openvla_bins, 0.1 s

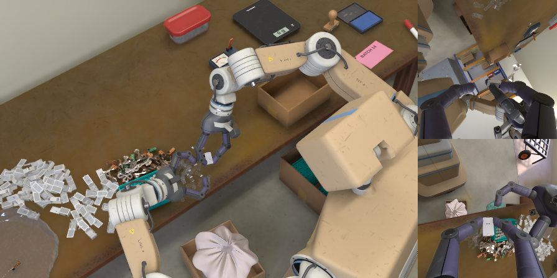R 2 56 1463, -18 86 47, -85 11 -52, 12, tips 0 -14 145, 0 15 146. L -19 80 1462, 70 -30 65, -51 -85 15, 42, tips 0 30 130, 0 -29 131. Camera 1365, -6 -62 -78

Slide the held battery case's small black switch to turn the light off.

128 128 128 133 122 125 1 128 128 128 128 128 128 129 125 127 125 134 124 86 128 128 128 128 128 128
